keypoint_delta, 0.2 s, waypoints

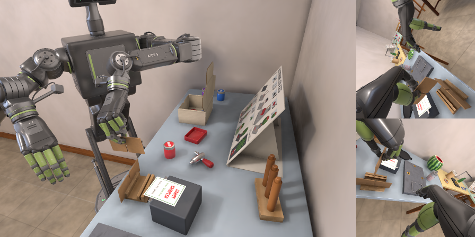R -354 390 446, 0 100 1, 69 1 -72, 96, tips 15 -12 123, 21 106 124, 4 106 125, -13 107 122, -28 104 102. L -183 365 514, 33 92 -19, 46 2 89, 0, tips 15 -40 123, 19 -52 125, 8 -51 124, -10 -43 56, -22 -42 51. Base. Camera 571, -3 51 86, 100 5 0

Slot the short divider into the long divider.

R500500500t500500500r500500500 L494532500501500509507499507t504471485i500515494m497513493r500500500l500500500 B500500500
